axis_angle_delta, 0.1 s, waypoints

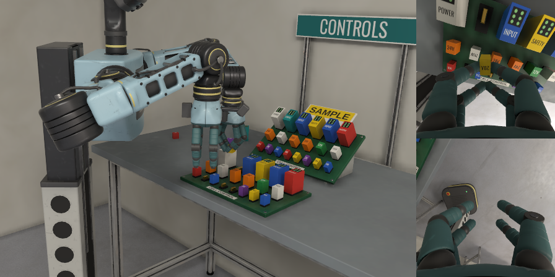R 297 -385 222, 0 0 -100, -10 -99 0, 36, tips 18 -26 131, 19 26 131, -19 26 131, -19 -26 131. L 393 -6 127, -1 1 -100, 83 -56 -2, 9, tips 19 12 129, 19 -13 130, -19 -5 128, -19 5 129. Base. Camera 243 -1307 541, 6 96 -28, 100 -6 2

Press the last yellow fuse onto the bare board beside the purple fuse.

right position: 0.0 0.1 0.0; gripper: 3.6; thumb: 0.0 0.1 0.0; index: 0.0 0.0 0.0; middle: 0.0 -0.1 0.0; ring: 0.0 0.0 0.0
left position: -0.5 -9.0 -3.0; rotation: -0.07 -0.04 -1.00 14.2; gripper: 0.0; thumb: 0.0 -2.1 -1.2; index: 0.0 3.5 -2.3; middle: 0.0 2.9 -2.1; ring: 0.0 -2.9 -2.1
base: 0.0 0.0 0.0
